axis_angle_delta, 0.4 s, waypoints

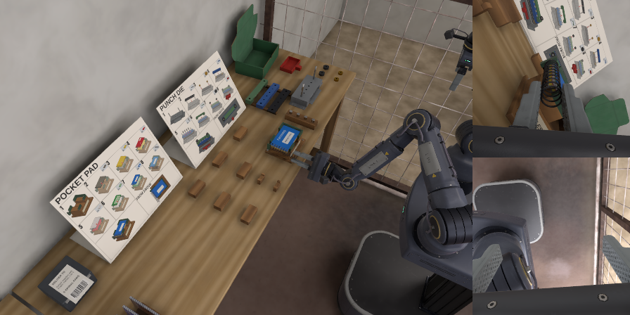R 201 -326 353, 0 0 -100, 0 -100 0, 110. L 614 67 67, 100 0 0, 0 -48 88, 22. Base. Camera 342 1005 1196, 32 -55 -77, -86 -50 0

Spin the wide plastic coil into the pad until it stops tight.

right position: 0.0 0.0 0.0
left position: 0.1 0.0 -0.1; rotation: 1.00 0.00 0.00 42.4; gripper: 2.0
base: 0.0 0.0 0.0
